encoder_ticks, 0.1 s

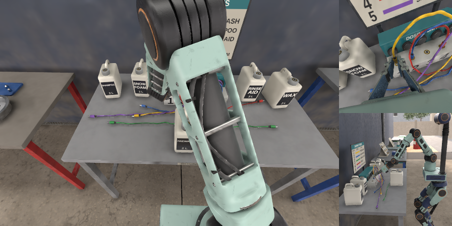R joints -37 34 -14 116 55 -27 -24, 648 154 924, 80 -11 -58, -14 -99 0, 13. Torso joints 316. Base. Camera -2 138 1450, 66 2 -75, 3 -100 0
1630,2439,1892,3366,2669,1746,1773,13,316,0,0,2048

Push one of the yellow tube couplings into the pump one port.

1648,2483,1904,3332,2645,1736,1799,0,316,0,0,2048
